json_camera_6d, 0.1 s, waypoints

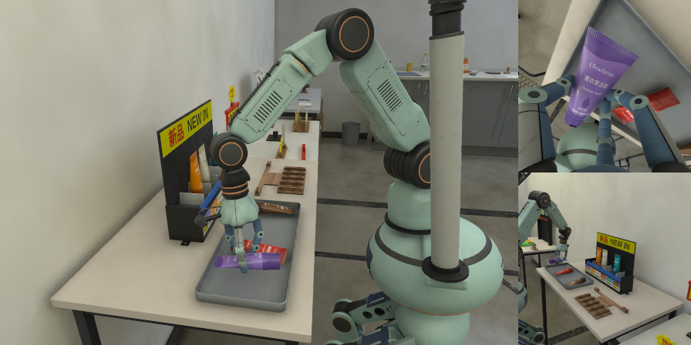R -30 192 788, 14 95 28, 5 -29 96, 32, tips 0 -54 147, 7 6 147, -7 5 146. Base. Camera 567, -1 -92 -39
{"arm": {"position": [-0.030, 0.192, 0.788], "rotation": [-0.989, 0.122, 0.088, 0.050, -0.287, 0.957], "gripper": 0.032, "thumb": [0.000, -0.054, 0.147], "index": [0.007, 0.006, 0.147], "middle": [-0.007, 0.005, 0.146]}, "base": [0.000, 0.000, 0.000]}

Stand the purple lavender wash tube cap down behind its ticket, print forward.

{"arm": {"position": [-0.041, 0.165, 0.793], "rotation": [-0.996, 0.036, 0.077, 0.065, -0.259, 0.964], "gripper": 0.018, "thumb": [0.000, -0.042, 0.147], "index": [0.003, -0.001, 0.144], "middle": [-0.003, -0.002, 0.143]}, "base": [0.000, 0.000, 0.000]}
